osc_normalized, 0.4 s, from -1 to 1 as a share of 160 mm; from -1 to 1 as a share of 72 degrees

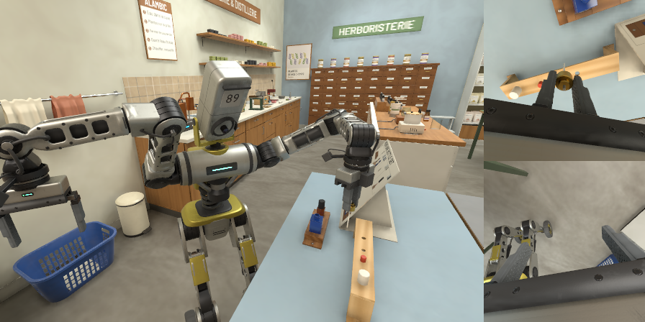R 306 -460 253, 0 0 -100, 0 -100 0, 110. L 432 290 198, 0 0 -100, -17 99 0, 25. Base. Camera 855 -219 563, -87 35 -35, 38 92 -3

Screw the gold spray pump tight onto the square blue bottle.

[0.000, 0.000, 0.000, 0.000, 0.000, 0.000, -1.00, -0.331, -0.030, 0.002, -0.003, 0.000, 0.553, 0.68, 0.000, 0.000, 0.000]
